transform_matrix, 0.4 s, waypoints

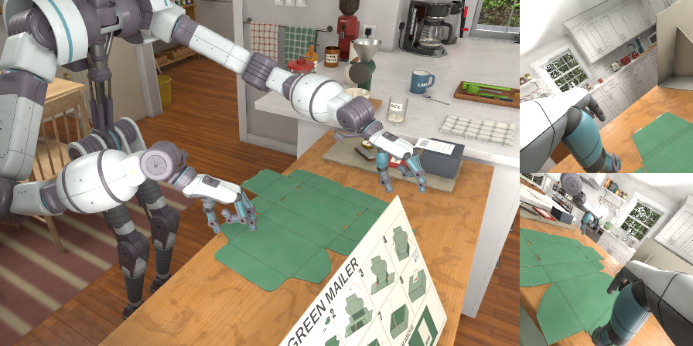R 672 -257 68, 24 6 -97, 93 27 24, 51, tips 22 9 153, 22 107 155, 8 55 93. L 1024 74 102, 40 -13 -91, -87 25 -42, 51, tips 22 -9 153, 22 -107 154, 9 -54 93. Base. Camera 1133 -930 725, -42 74 -52, 88 48 -2
right matrix: -0.272 0.933 0.235 0.672 0.962 0.265 0.059 -0.257 -0.008 0.242 -0.970 0.068; gripper: 0.051; thumb: 0.022 0.009 0.153; index: 0.022 0.107 0.155; middle: 0.008 0.055 0.093
left matrix: -0.285 -0.873 0.396 1.024 -0.959 0.253 -0.132 0.074 0.015 -0.417 -0.909 0.102; gripper: 0.051; thumb: 0.022 -0.009 0.153; index: 0.022 -0.107 0.154; middle: 0.009 -0.054 0.093
base: 0.000 0.000 0.000

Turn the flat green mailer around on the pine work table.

right matrix: -0.217 0.945 0.246 0.668 0.976 0.212 0.050 -0.271 -0.005 0.251 -0.968 0.040; thumb: 0.021 0.009 0.153; index: 0.022 0.108 0.155
left matrix: -0.300 -0.834 0.462 1.056 -0.954 0.261 -0.148 0.057 0.003 -0.486 -0.874 0.057; middle: 0.009 -0.055 0.093
base: 0.000 -0.001 0.000
